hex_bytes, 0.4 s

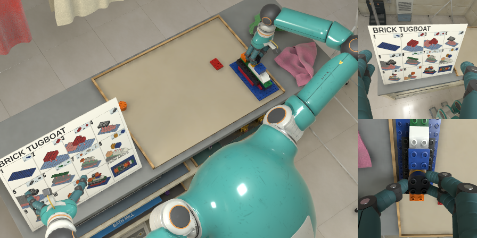R 370 1598 1149, -2 100 -2, -78 -3 -62, 22, tips 0 -20 145, 12 19 147, -12 19 146. L -254 1341 518, -22 58 78, 93 -11 35, 126, tips 0 75 145, 12 -74 147, -12 -74 147. Base. Camera 1720, 4 87 48, 100 -5 0

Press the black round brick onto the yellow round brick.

802802811800800800F19800800800800800800800800800800800800800800800000800800800800800800800800800800800800
